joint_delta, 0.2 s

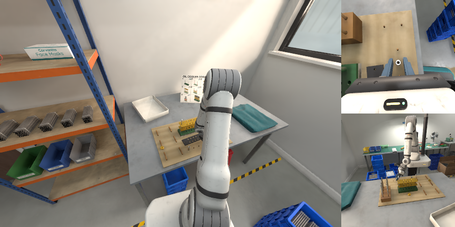R joints 22 35 128 -86 26 -37, 453 -262 861, 7 -49 -87, -99 -13 0, 28. Torso joints 518. Base. Camera 7 132 1559, 75 -17 -64, -22 -98 0

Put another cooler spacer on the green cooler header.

R500504500492500510500 B500500500
